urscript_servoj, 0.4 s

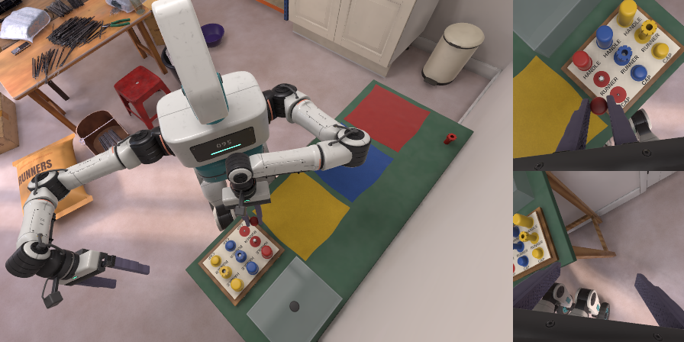R joints 109 85 -84 101 -67 96 -153, 410 -396 910, 19 35 -92, -6 -93 -37, 128. L joints 106 17 -80 114 -84 97 -94, 372 8 884, 24 -4 -97, -20 -98 -1, 29. Torso joints 181. Base. Camera 624 16 1702, -45 6 -89, 32 94 -10
servoj([1.9095, 1.4863, -1.4748, 1.7614, -1.1724, 1.6794, -2.6642]) # right
rq_move(0) # right
servoj([1.8496, 0.3011, -1.3966, 1.9871, -1.4651, 1.6885, -1.6401]) # left
rq_move(197) # left
set_torso([0.181])
set_base([0.000, 0.000, 0.0000])

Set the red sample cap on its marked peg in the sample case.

servoj([1.9094, 1.4869, -1.4747, 1.7611, -1.1710, 1.6789, -2.6651]) # right
servoj([1.8164, 0.1906, -1.4604, 1.9357, -1.5404, 1.6128, -1.6433]) # left
rq_move(209) # left
